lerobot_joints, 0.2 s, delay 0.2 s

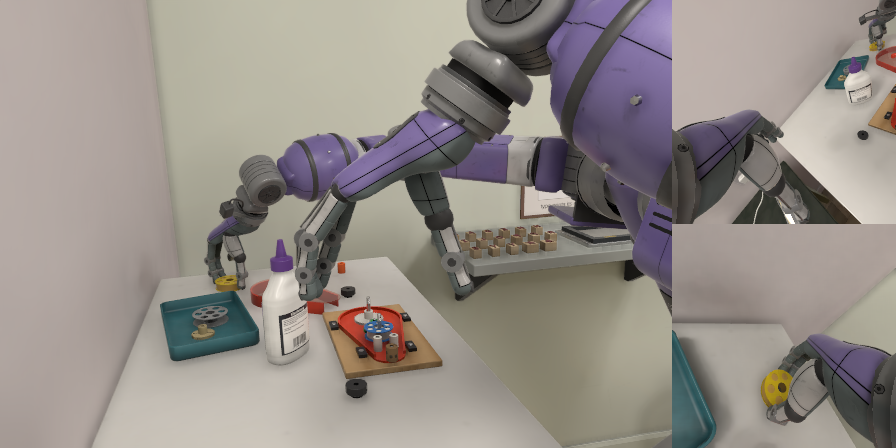R joints 129 33 -105 59 -115 71 -106, 717 -306 917, 0 0 -100, 75 -66 0, 50, tips 15 12 125, 24 78 126, 6 77 125, -10 40 65. L joints -42 105 111 118 91 -89 32, 458 285 1108, 0 0 -100, -98 20 0, 96, tips 15 12 123, 21 -106 124, 4 -106 125, -13 -107 122. Torso joints 349. Base. Camera 491 721 1261, 1 -97 -23, -100 0 -5
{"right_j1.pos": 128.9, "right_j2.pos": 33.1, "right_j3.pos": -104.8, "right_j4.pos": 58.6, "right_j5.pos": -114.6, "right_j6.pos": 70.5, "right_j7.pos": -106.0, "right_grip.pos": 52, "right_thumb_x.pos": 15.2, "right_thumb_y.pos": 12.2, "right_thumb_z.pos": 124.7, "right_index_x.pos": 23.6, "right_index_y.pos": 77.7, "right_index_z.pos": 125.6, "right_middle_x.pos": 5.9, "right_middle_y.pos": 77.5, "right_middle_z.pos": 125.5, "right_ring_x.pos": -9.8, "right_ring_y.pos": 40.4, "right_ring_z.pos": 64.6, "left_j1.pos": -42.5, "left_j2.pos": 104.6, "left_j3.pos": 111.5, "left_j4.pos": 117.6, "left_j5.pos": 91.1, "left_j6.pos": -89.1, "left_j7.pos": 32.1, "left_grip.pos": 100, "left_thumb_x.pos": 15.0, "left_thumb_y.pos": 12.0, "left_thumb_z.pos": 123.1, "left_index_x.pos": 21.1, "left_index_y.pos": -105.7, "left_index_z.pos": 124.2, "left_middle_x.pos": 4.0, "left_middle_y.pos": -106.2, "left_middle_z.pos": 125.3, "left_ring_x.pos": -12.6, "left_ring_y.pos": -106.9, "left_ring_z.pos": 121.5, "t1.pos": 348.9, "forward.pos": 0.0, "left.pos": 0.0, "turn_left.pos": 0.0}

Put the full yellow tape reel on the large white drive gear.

{"right_j1.pos": 130.8, "right_j2.pos": 34.2, "right_j3.pos": -104.5, "right_j4.pos": 61.7, "right_j5.pos": -114.4, "right_j6.pos": 72.6, "right_j7.pos": -105.7, "right_grip.pos": 36, "right_thumb_x.pos": 16.2, "right_thumb_y.pos": 28.2, "right_thumb_z.pos": 122.7, "right_index_x.pos": 22.6, "right_index_y.pos": 69.7, "right_index_z.pos": 124.6, "right_middle_x.pos": 5.9, "right_middle_y.pos": 68.5, "right_middle_z.pos": 123.5, "right_ring_x.pos": -9.8, "right_ring_y.pos": 40.4, "right_ring_z.pos": 60.3, "left_j1.pos": -42.4, "left_j2.pos": 104.6, "left_j3.pos": 111.5, "left_j4.pos": 117.6, "left_j5.pos": 91.1, "left_j6.pos": -89.1, "left_j7.pos": 32.2, "left_grip.pos": 100, "left_thumb_x.pos": 15.0, "left_thumb_y.pos": 12.0, "left_thumb_z.pos": 123.1, "left_index_x.pos": 21.1, "left_index_y.pos": -105.7, "left_index_z.pos": 124.2, "left_middle_x.pos": 4.0, "left_middle_y.pos": -106.2, "left_middle_z.pos": 125.3, "left_ring_x.pos": -12.6, "left_ring_y.pos": -106.9, "left_ring_z.pos": 121.5, "t1.pos": 348.9, "forward.pos": -0.1, "left.pos": -0.1, "turn_left.pos": 0.0}
